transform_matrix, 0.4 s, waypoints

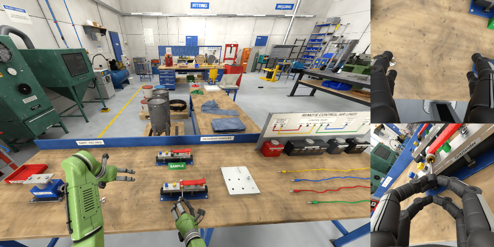R 423 3 83, 91 26 -32, -5 -71 -70, 10, tips 19 -12 146, 18 14 146, -18 7 143, -18 -5 143. L 516 313 158, 38 -9 -92, 11 -98 14, 126, tips 18 74 147, 18 -74 147, -18 -74 147, -18 74 147. Base. Camera 121 -4 733, 84 -5 -54, -6 -100 0
right matrix: 0.413 -0.047 0.910 0.423 -0.655 -0.709 0.261 0.003 0.633 -0.704 -0.323 0.083; gripper: 0.010; thumb: 0.019 -0.012 0.146; index: 0.018 0.014 0.146; middle: -0.018 0.007 0.143; ring: -0.018 -0.005 0.143
left matrix: 0.918 0.112 0.380 0.516 0.158 -0.983 -0.092 0.313 0.363 0.145 -0.920 0.158; gripper: 0.126; thumb: 0.018 0.074 0.147; index: 0.018 -0.074 0.147; middle: -0.018 -0.074 0.147; ring: -0.018 0.074 0.147
base: 0.000 0.000 0.000

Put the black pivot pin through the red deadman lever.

right matrix: 0.413 -0.047 0.910 0.432 -0.655 -0.709 0.261 0.004 0.633 -0.703 -0.324 0.083; gripper: 0.000; thumb: 0.019 -0.002 0.141; index: 0.018 -0.001 0.140; middle: -0.018 0.000 0.140; ring: -0.018 0.001 0.140
